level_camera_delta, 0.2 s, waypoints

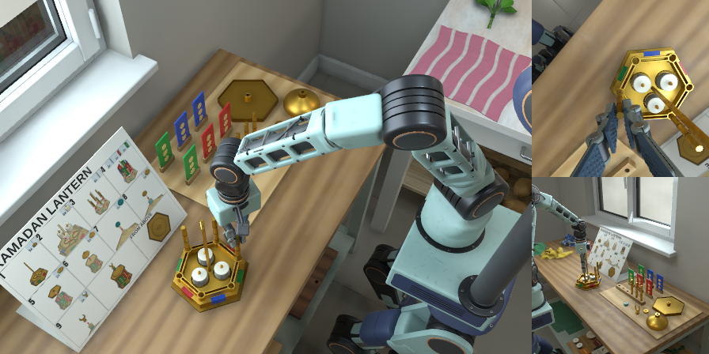R -57 1094 625, 0 100 0, -87 0 -49, 10. Base. Camera 1242, 1 81 59, 100 -1 0

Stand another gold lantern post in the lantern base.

R500506500500501500490 B500500500
